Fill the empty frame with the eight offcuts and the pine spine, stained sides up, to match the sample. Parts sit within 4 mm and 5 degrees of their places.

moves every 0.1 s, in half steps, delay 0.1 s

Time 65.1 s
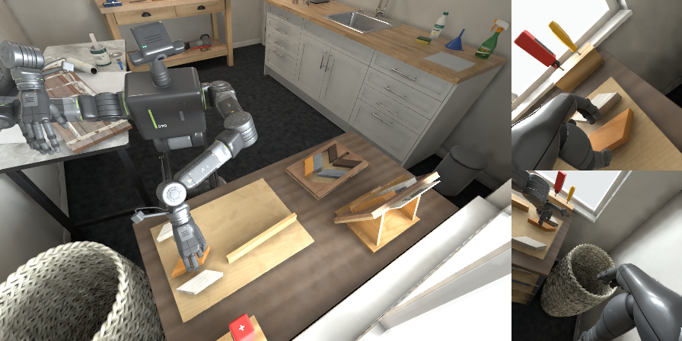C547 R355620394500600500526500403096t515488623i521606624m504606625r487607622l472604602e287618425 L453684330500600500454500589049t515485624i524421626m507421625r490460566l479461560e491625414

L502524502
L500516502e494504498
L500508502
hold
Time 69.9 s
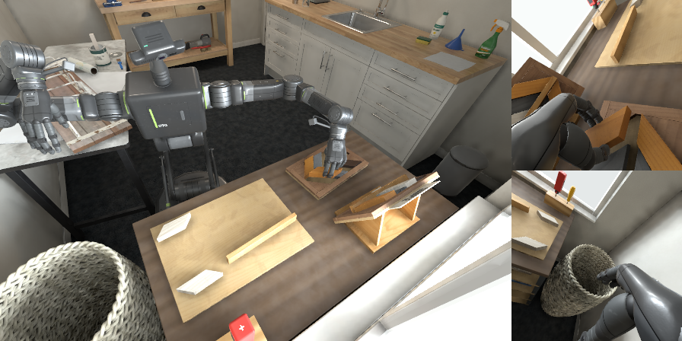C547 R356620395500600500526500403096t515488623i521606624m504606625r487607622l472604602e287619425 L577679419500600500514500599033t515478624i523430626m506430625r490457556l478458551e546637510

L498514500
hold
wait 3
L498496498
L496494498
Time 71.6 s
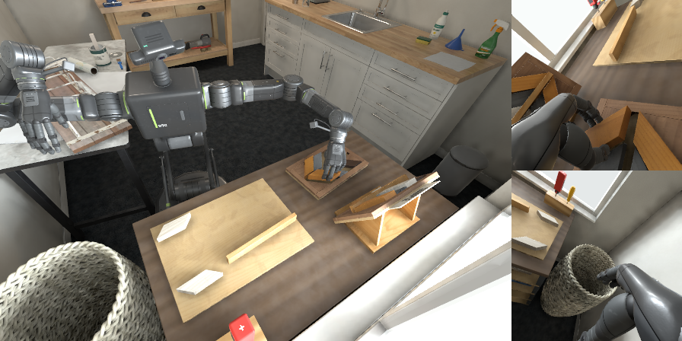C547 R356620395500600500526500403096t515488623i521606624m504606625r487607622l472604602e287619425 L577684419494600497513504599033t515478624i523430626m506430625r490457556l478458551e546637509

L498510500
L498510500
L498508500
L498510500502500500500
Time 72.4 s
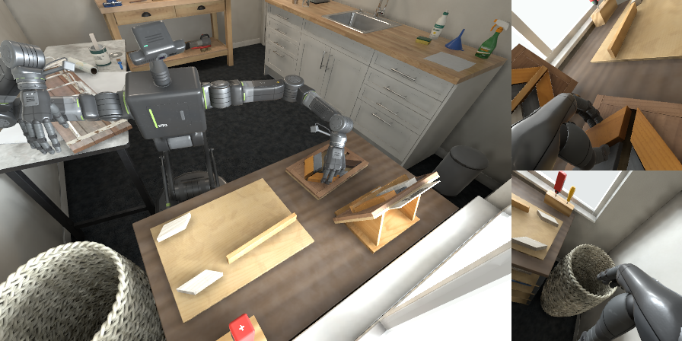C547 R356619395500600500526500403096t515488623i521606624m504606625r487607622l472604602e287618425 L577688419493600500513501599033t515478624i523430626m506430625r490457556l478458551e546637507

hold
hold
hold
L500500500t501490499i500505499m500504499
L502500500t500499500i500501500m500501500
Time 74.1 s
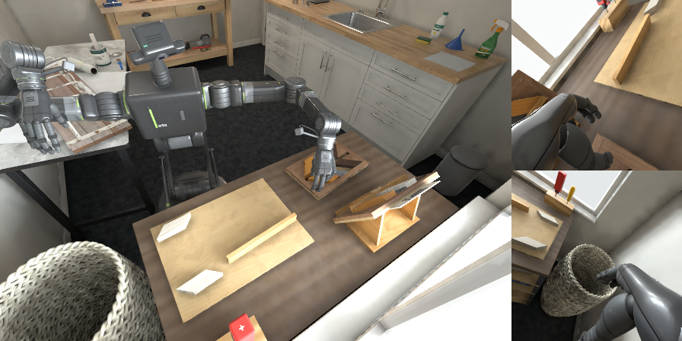C547 R356620394500600500526500403096t515488623i521606624m504606625r487607622l472604602e287618425 L559677401494600502500498600056t515489624i524418626m507418626r490459563l479461558e547635499

L414498424500484498500
L414496424498484498500r500501501
L413498426500484500500
L413498426500484498500r500501501
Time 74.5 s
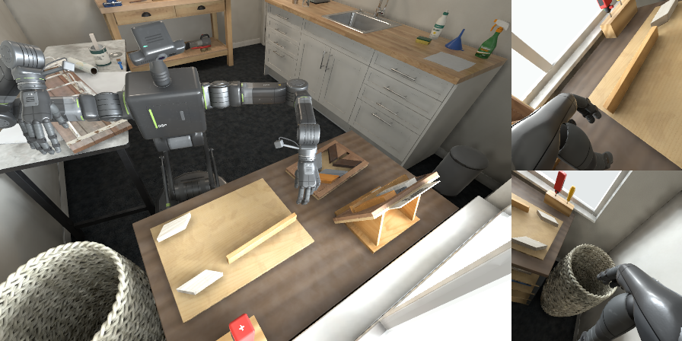C547 R356620394500600500526500403096t515488623i521606624m504606625r487607622l472604602e287619425 L542677386495600502489498599056t515489624i524418626m507418626r490459565l479461559e547631487

L416498424500484498500
L415498426498484498500e476478407
L415496426498484498500
L415496426498484498500
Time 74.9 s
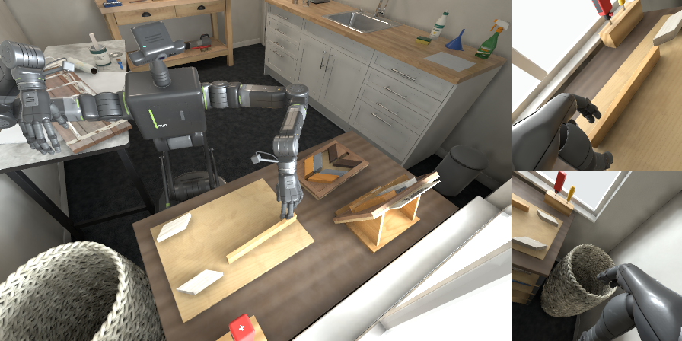C547 R356620394500600500526500403096t515488623i521606624m504606625r487607622l472604602e287619425 L525677370496600502479498598056t515489624i524418626m507418626r490460566l479461559e544628469

L415498426500486500500
L415498426500486500500e447486401
L413496426498484498500e439486403
L415496426498484498500e430486407
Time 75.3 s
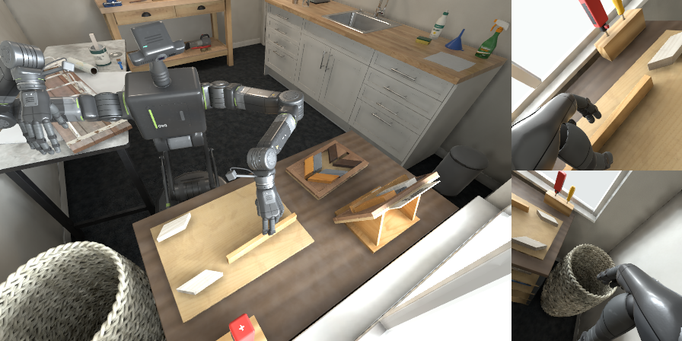C547 R356620394500600500526500403096t515488623i521606624m504606625r487607622l472604602e287619425 L508677355497600501469497595056t515489624i524418626m507418626r490460566l479461559e536625450

L415498426498484498500e422492408
L417498426500484498500e414496412
L417500428500484498500e408500417
L417496426498486498500e400504423
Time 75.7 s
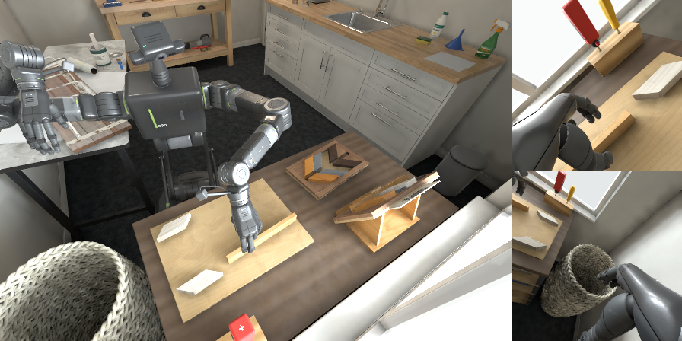C547 R355620394500600500526500403096t515488623i521606624m504606625r487607622l472604602e287619425 L491677340498600501458498591056t515489624i524418626m507418626r490460566l479461559e521623431

L417496426498486498500e389508429
L417496428498486498500e377512434
L423502434498486498500e373518444
L433506441498486498500
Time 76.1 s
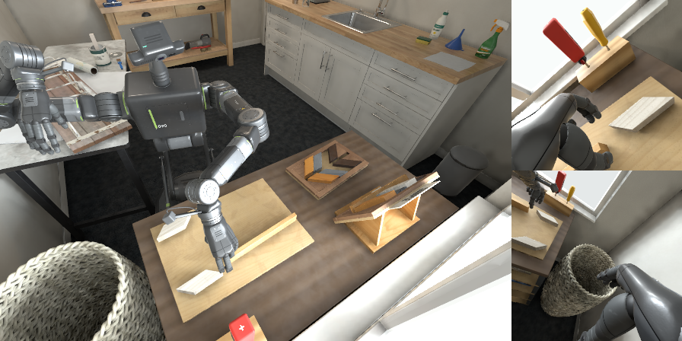C547 R355620394500600500526500403096t515488623i521606624m504606625r487607622l472604602e287618425 L475677324499600501449499586056t515489624i524418626m507418626r490460566l479461559e499624417

L448516453498488498500
L465526468498492498500
L483528485e450536490
L496524496498498500500
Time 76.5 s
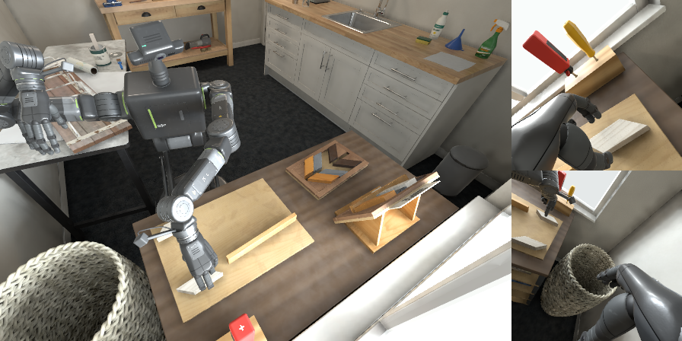C547 R355620394500600500526500403096t515488623i521606624m504606625r487607622l472604602e287618425 L463680314500600501442499582056t515489624i524418626m507418626r490460566l479461559e476630410

L502514502
hold
hold
hold
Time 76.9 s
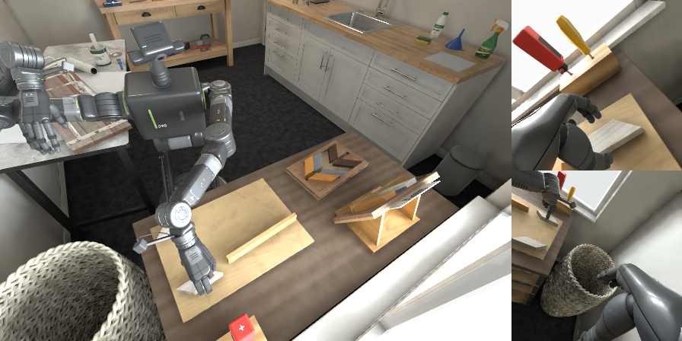C547 R355620394500600500526500403096t515488623i521606624m504606625r487607622l472604602e287618425 L463684313500600500441500581056t515489624i524418626m507418626r490460566l479461559e474633409

hold
hold
hold
L504498506
L506498506
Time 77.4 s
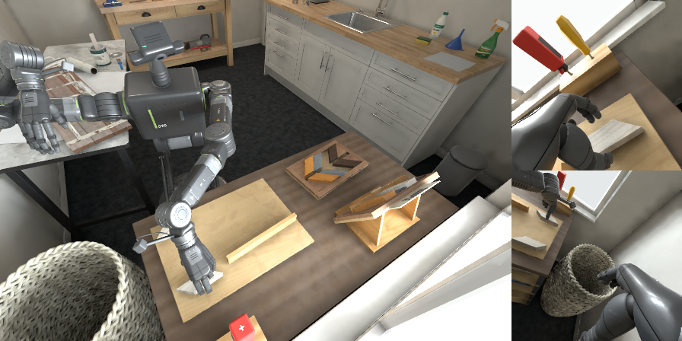C547 R355620394500600500526500403096t515488623i521606624m504606625r487607622l472604602e287618425 L463684313500600500442500581056t515489624i524418626m507418626r490460566l479461559e474633409

hold
hold
hold
L500510504t500496500i500504500m500504500
L498522504t500490500i500509500m500510500
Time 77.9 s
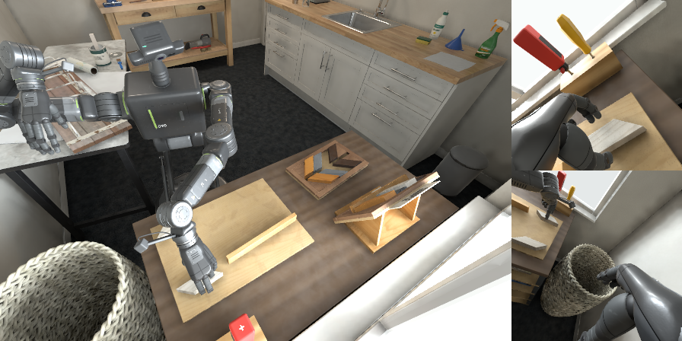C547 R355620394500600500526500403096t515488623i521606624m504606625r487607622l472604602e287618425 L463684314500600500441500581056t515489624i524418626m507418626r490460566l479461559e475633409

L500526504t500488500i500512500m500512500
L500516502t500489500i500506500m500506500
L502508502t500497500i500506500m500505500
Li500503499m500503499
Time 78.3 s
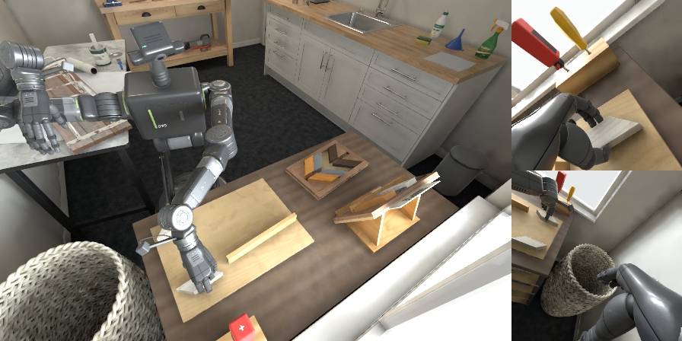C547 R355620394500600500526500403096t515488623i521606624m504606625r487607622l472604602e287618425 L463688314500600500441500581036t515479625i524428626m507428626r490460566l479461559e475635409

Lt501492498i499506499m500506498r500499498l500499498
Lt502484496i499508498m499507497r500500497
L500498504t502483496m499507498r500500497l501500497
Lt502482496i499509498m499509498r500500497l501500498
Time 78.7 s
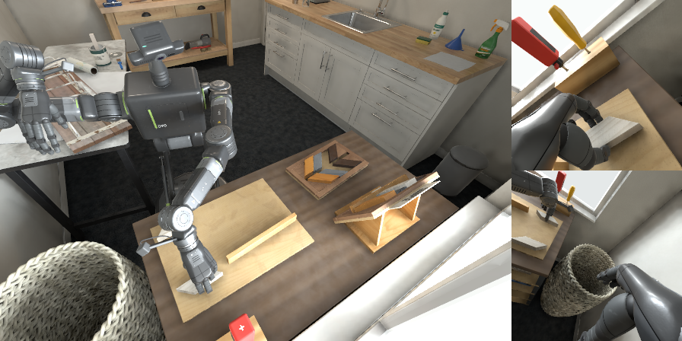C547 R355620394500600500526500403096t515488623i521606624m504606625r487607622l472604602e287618425 L463689314500600500441500581033t515479624i523430625m506430625r490460564l479461557e475636409

Lr500500497l501500498
L502496502r500500497l500500498
L502482504t501482496r500500497l500500498
L502464504
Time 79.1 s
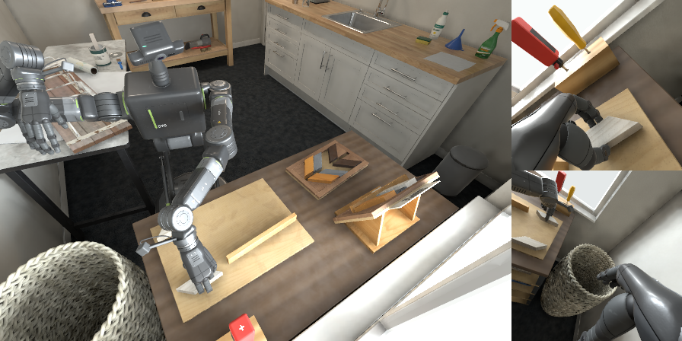C547 R355620394500600500526500403096t515488623i521606624m504606625r487607622l472604602e287618425 L463689314500600500441500581033t515479624i523430625m506430625r490460561l479461555e475636409

L508440510498498500500r500499497l500499498
L517430521500496500500
L540434544500492500500
L559452567500488502500r499499499l500499499
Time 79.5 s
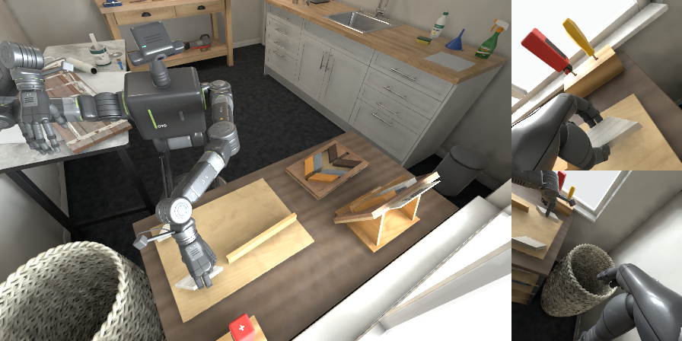C547 R355620394500600500526500403096t515488623i521606624m504606625r487607622l472604602e287618425 L464679315501600500441501580033t515479624i523430625m506430626r491459557l479460552e479630410

L576474584500486502500
L580490588500486502500
L580496590502486500500r500499499l500499499
L580498590502486500500
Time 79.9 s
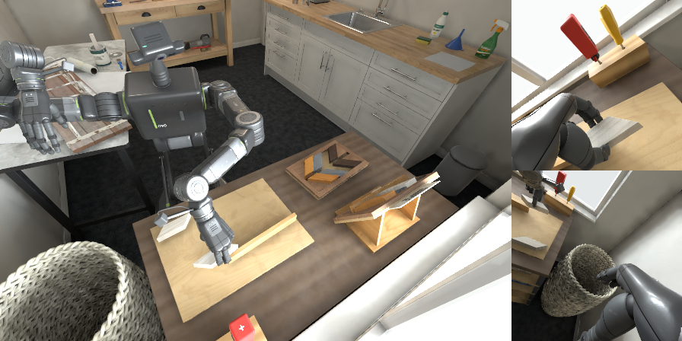C547 R356620394500600500526500403096t515488623i521606624m504606625r487607622l472604602e287618425 L477673330500600499434501575033t515478624i523430625m506430626r490458557l478459552e501625418

L578498590502486500500
L580500590502486500500
L580500590502484500500
L580500588502484500500e569496573
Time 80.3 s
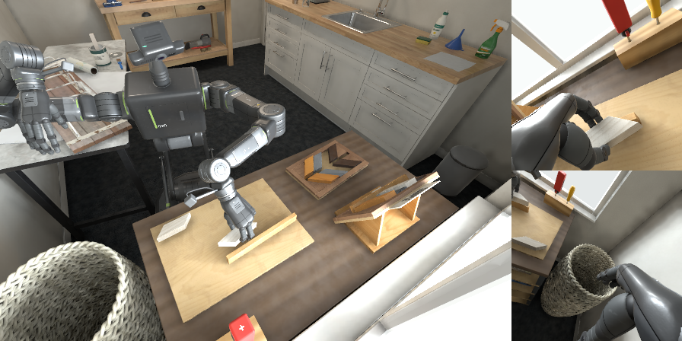C547 R355620394500600500526500403096t515488623i521606624m504606625r487607622l472604602e287619425 L493673347500600499427501568033t515478624i523430625m506430626r490458556l478458551e520625430

L580498588502486500500
L580498588502486500500
L580500590502486500500
L580498590500486500500
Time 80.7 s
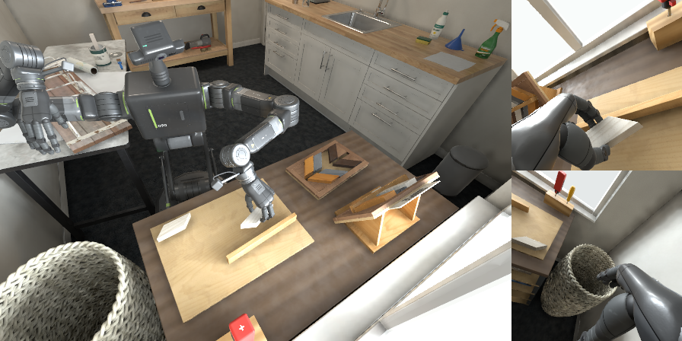C547 R355620394500600500526500403096t515488623i521606624m504606625r487607622l472604602e287618426 L508673364500600500420501561033t515478624i523430625m506430626r490458556l478458551e533625446

L578498588500486500500
L578498590502486500500e538506592
L576498588502486500500e532504594
L578498588500486500500
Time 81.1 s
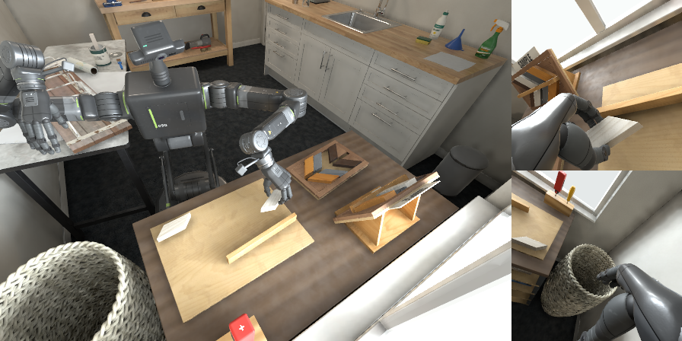C547 R356620394500600500526500403096t515488623i521606624m504606625r487607622l472604602e287618426 L524673382500600499415501552033t515478624i523430625m506430626r490458556l478458551e543628464

L578498588500486500500
L578498588500486500500t500482496r500499500
L576498588502486500500
L578498590502484500500
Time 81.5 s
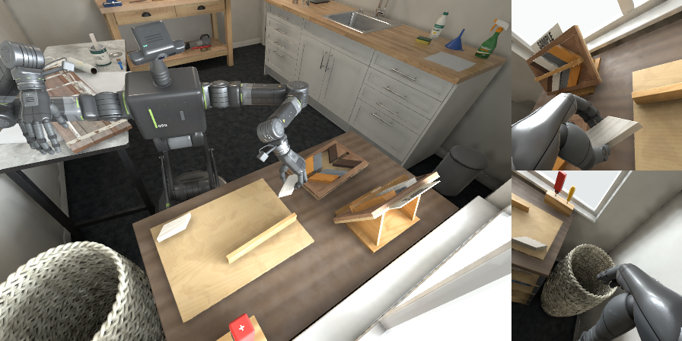C547 R356620394500600500526500403096t515488623i521606624m504606625r487607622l472604602e287618425 L539673399500600499410501544033t515478624i523430625m506430626r490458556l478458551e547631484

L578498588500486500500
L578498590500486500500
L576498588500486500500
L576498588502486500500
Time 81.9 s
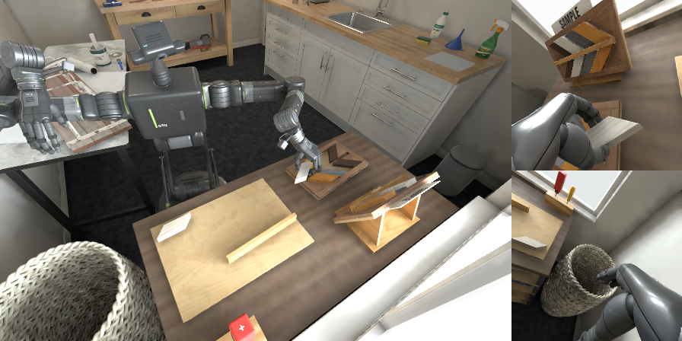C547 R356620394500600500526500403096t515488623i521606624m504606625r487607622l472604602e287618425 L555673417500600499406500535033t514478624i523430625m506430626r490457556l478458551e547635504

L576498586502486500500
L576496586500486500500e479522569
L576498588500484498500e477524563
L572500584500486498500e477524553
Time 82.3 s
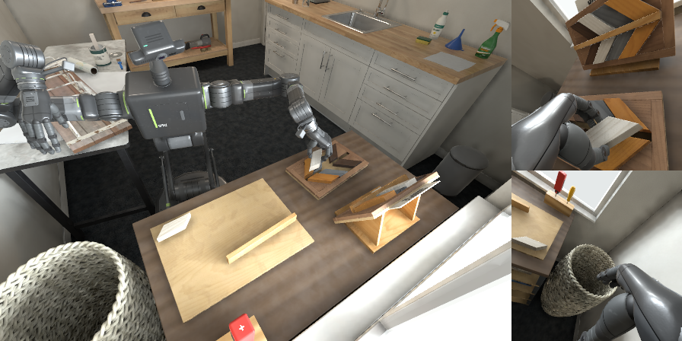C547 R356620395500600500526500403096t515488623i521606624m504606625r487607622l472604602e287619425 L571673435500600500403500525033t514478624i523430625m506430626r490457556l478458551e543639519

L566506575500488498500e478518545
L557516563500490500500
L538528544500492500500
L523536525500494500500
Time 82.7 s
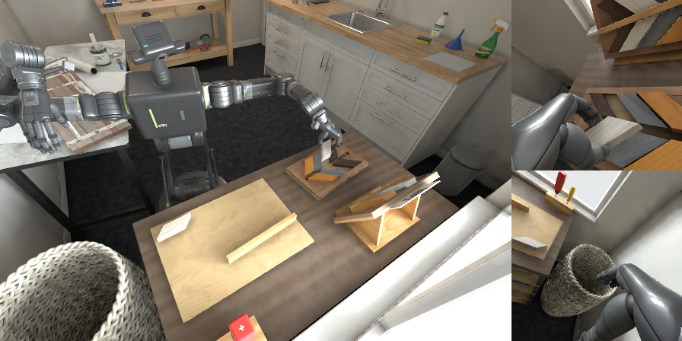C547 R356619395500600500526500403096t515488623i521606624m504606625r487607622l472604602e287619425 L584675450500600500401500517033t514478624i523430625m506430626r490457556l478458551e538643529

L510534510
L502524502
L498510500
hold
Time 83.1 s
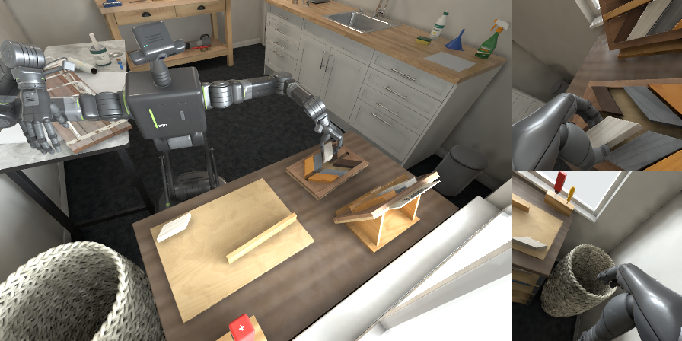C547 R356619395500600500526500403096t515488623i521606624m504606625r487607622l472604602e287619425 L588682453500600500401500514033t514478624i523430625m506430626r490457556l478458551e537643531

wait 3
L498498498
L496498496
hold
L496498498
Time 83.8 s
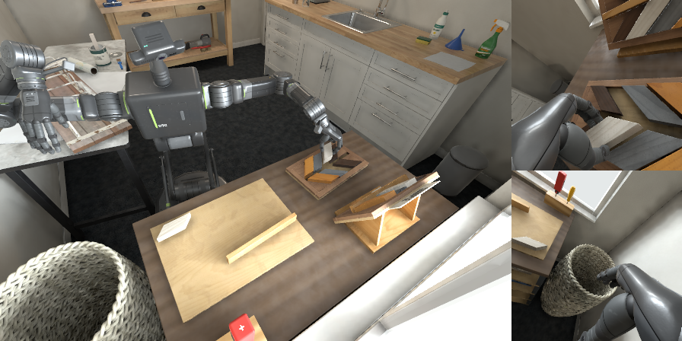C547 R356619395500600500526500403096t515488623i521606624m504606625r487607622l472604602e287619425 L587682453500600500401500514033t514478624i523430625m506430626r490457556l478458551e537643531

Lt502482496m500509497
hold
hold
L498498500500498494500
L496502498503496482500
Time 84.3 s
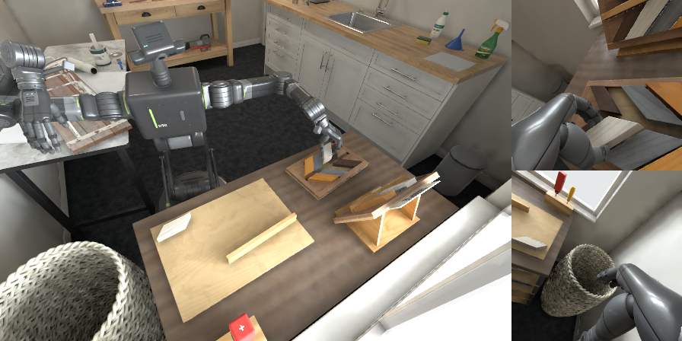C547 R356619395500600500526500403096t515488623i521606624m504606625r487607622l472604602e287619425 L587682453500600500401500514033t514478624i523430625m506430626r490457556l478458551e537643531

L492506498503498474500
L492508498501500478500
L494508500499500488500
L494506496
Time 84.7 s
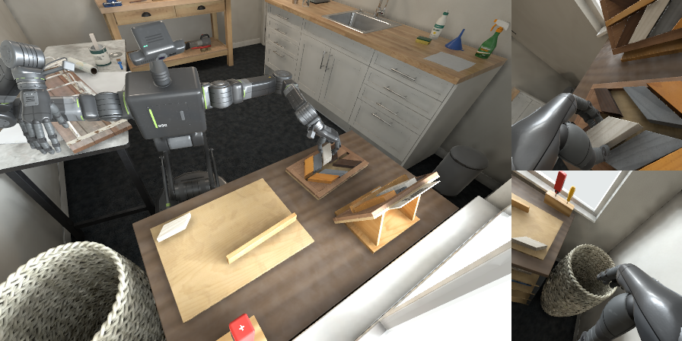C547 R356620395500600500526500403096t515488623i521606624m504606625r487607622l472604602e287619425 L587684453514599501402514513033t514478624i523430625m506430626r490457556l478458551e536642533

L492502494
L490498492
L490498494
L496502496502500506500
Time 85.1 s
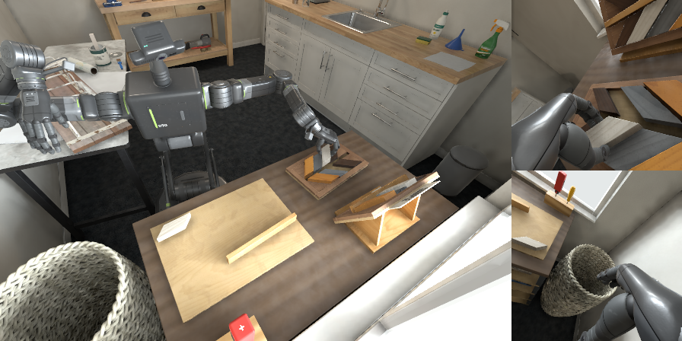C547 R356619395500600500526500403096t515488623i521606624m504606625r487607622l472604602e287619425 L585685452515599500402515513033t514478624i523430625m506430626r490457556l478458551e536642532

L502506498501500512500
L504510498503500516500
L504510498503500516500
L504508498501500514500
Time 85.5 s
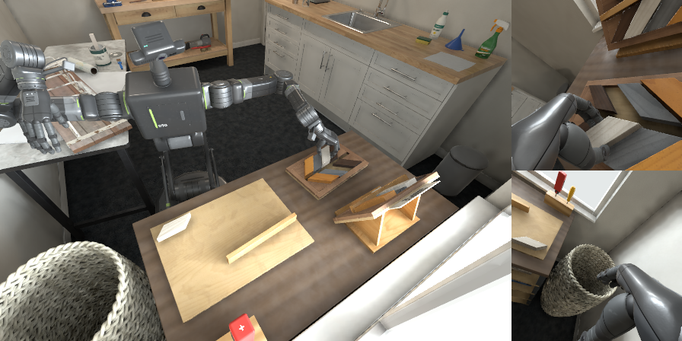C547 R356619395500600500526500403096t515488623i521606624m504606625r487607622l472604602e287619425 L586687451505600502401505513033t514478624i523430625m506430626r490457556l478458551e537642530

L504506502e502508496
L504502506500500504500
L502500508
hold
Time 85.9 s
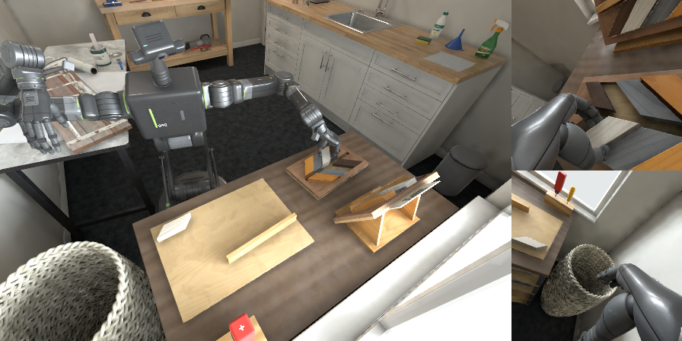C547 R356619395500600500526500403096t515488623i521606624m504606625r487607622l472604602e287618425 L586688452501600502401501513033t514478624i523430625m506430626r490457556l478458551e537643530

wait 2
L500500502t501491498i500505499m500505498
Lt501500500i500501500m500501500
Lt500501500i500499500m500499500
L498496502t500501500i500498500m500498500
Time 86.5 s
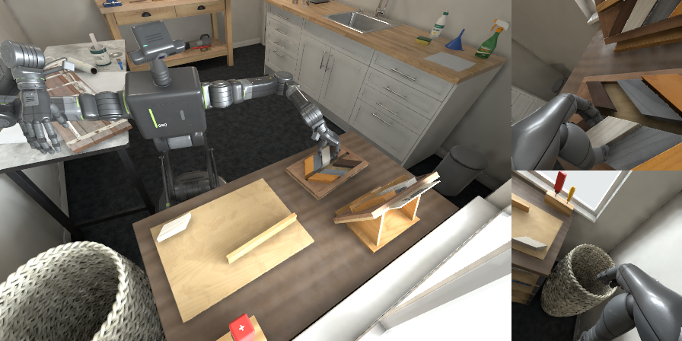C547 R356620395500600500526500403096t515488623i521606624m504606625r487607622l472604602e287618425 L586688453501600502401501513034t515479624i524430625m506430626r490457556l478458551e537643531

L498480502t500502500i500498500m500498500
L494462498t500503500i500497500m500497500
L481446483500504498500t500508500i500492500m500491500r500501504l500501503
L462444466500510498500i500490500m500490500
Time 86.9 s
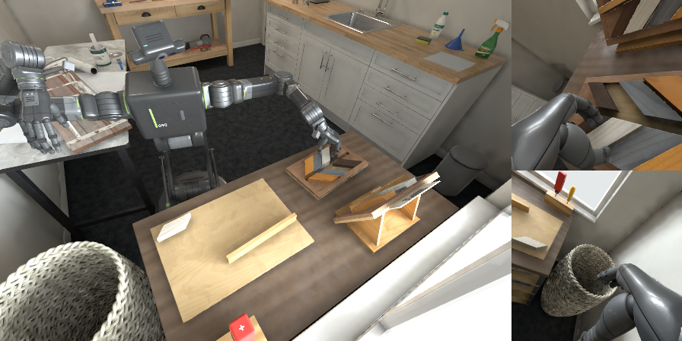C547 R356619395500600500526500403096t515488623i521606624m504606625r487607622l472604602e287618425 L586685453501600502401501513039t515482624i524427626m506427626r490457556l478458551e537643531

L438456447500514500500i500493500m500493499r500502507l501502506
L421472432500514502500r500500504l500501503
L413486426500514502500r500500503l500500503
L413492426500514500500r500500502l500500502
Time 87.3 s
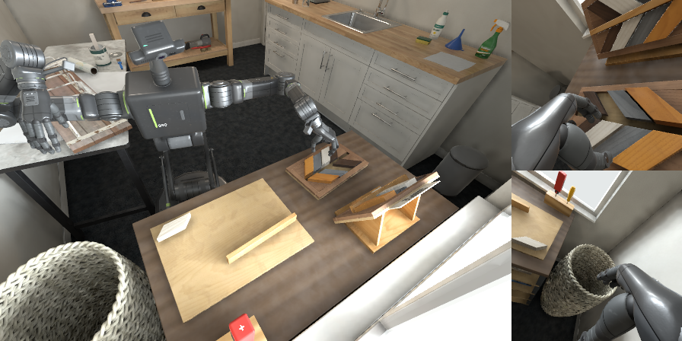C547 R356619395500600500526500403096t515488623i521606624m504606625r487607622l472604602e287618425 L575676444502600502402501521055t514488624i524418626m506418625r490459563l478460556e540641525

L413492426500516500500
L411492426500516500500
L409494428500516502500r500501501l500500501
L409496430500516502500
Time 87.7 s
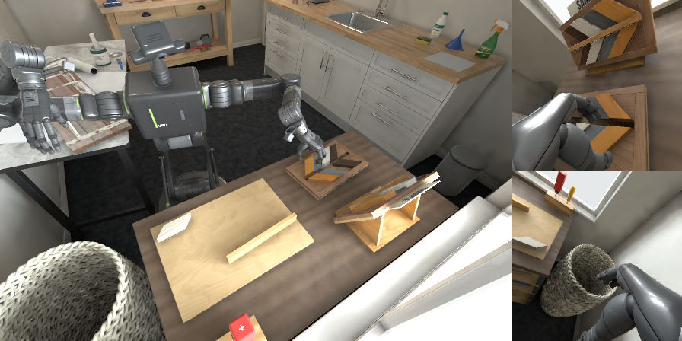C547 R356620395500600500526500403096t515488623i521606624m504606625r487607622l472604602e287618425 L558675428502600502405501531056t515489624i524418626m506417625r490459564l478460558e545637513

L409496434500516502500r500501501
L405496433500516500500l501501501e510476408
L405498435500514500500e505474406
L405496435500514500500e501472406
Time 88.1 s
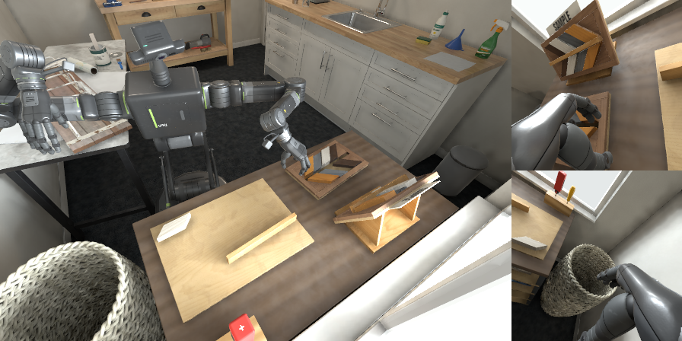C547 R356620395500600500526500403096t515488623i521606624m504606625r487607622l472604602e287618425 L539674415502600502409501541056t515489624i524418626m506417625r490460566l478460559e547634497

L403498437500516502500
L403498437500516502500
L405500439500516502500
L401498441498516502500
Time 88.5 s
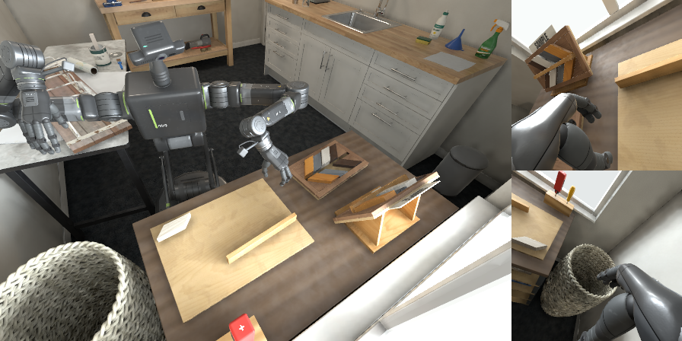C547 R356620394500600500526500403096t515488623i521606624m504606625r487607622l472604602e287619425 L520674402502600502414501550056t515489624i524418626m506417625r490460566l479461560e546629477

L401498445498516502500e463478402
L398498447498516500500
L398498447500516500500
L398498449500514502500
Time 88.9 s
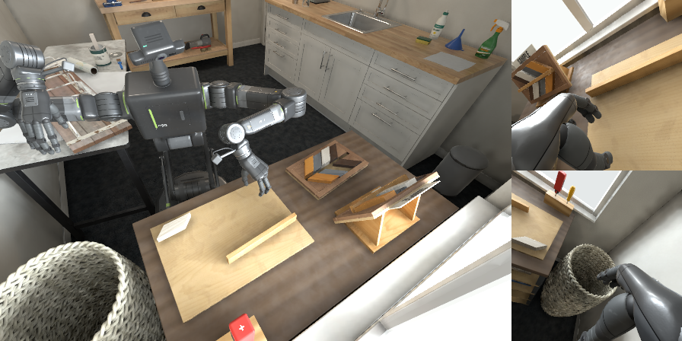C547 R356620394500600500526500403096t515488623i521606624m504606625r487607622l472604602e287618425 L501674390501600501420501559056t515489624i524418626m506417625r490460566l479461560e539625457

L398498449498514502500
L398500449498516502500e434492417
L396500451498516500500e430492421
L396500455498516500500e427492428
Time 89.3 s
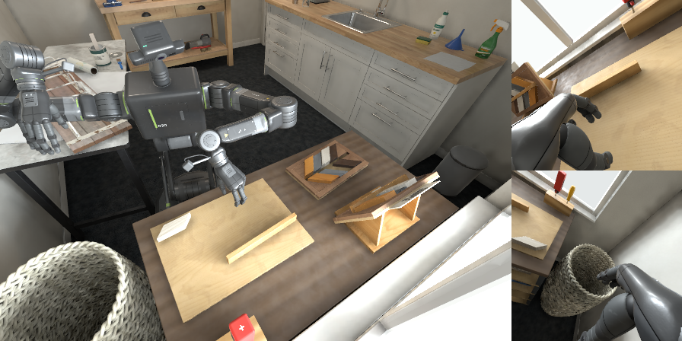C547 R355620394500600500526500403096t515488623i521606624m504606625r487607622l472604602e287618425 L480675379501600501426500567056t515489624i524418626m506417625r490460566l479461560e528624439

L396502459498516502500e425496434
L396502459498516502500
L396504461500516502500
L396504461500516502500
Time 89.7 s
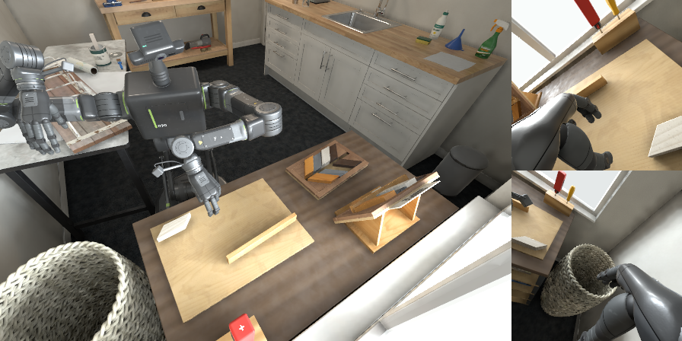C547 R355620394500600500526500403096t515488623i521606624m504606625r487607622l472604602e287618425 L456676369501600500435500576056t515489624i524418626m506417625r490460566l479461560e508623422

L406508463498514500500
L417512468498512500500e428504466
L437520477498510500500
L457528486498508502500
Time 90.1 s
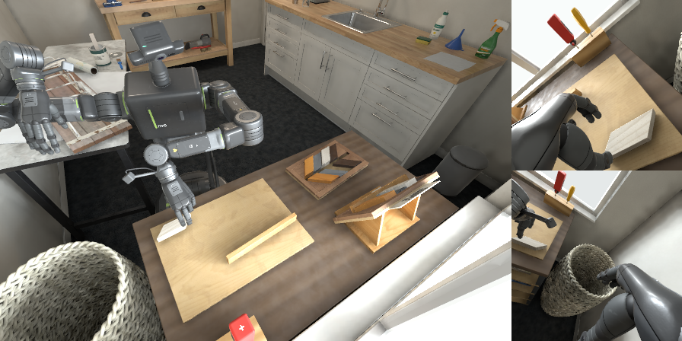C547 R355620394500600500526500403096t515488623i521606624m504606625r487607622l472604602e287618425 L439677362501600501442500581056t515489624i524418626m506417625r490460566l479461560e496624416

L478530493
L492524498
L500514502
hold
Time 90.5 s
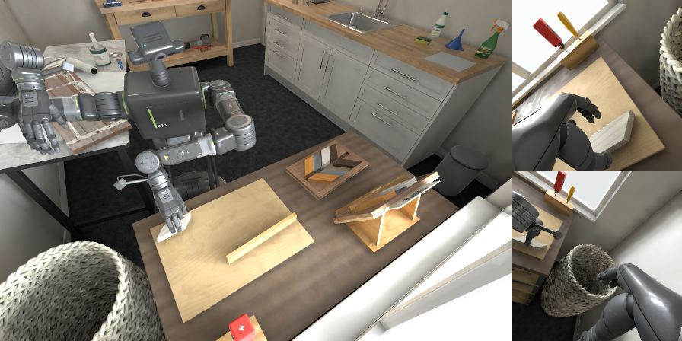C547 R355620394500600500526500403096t515488623i521606624m504606625r487607622l472604602e287618425 L433683360500600500444500583056t515489624i524418626m506417625r490460566l479461560e491627414

hold
hold
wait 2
L504496504
hold
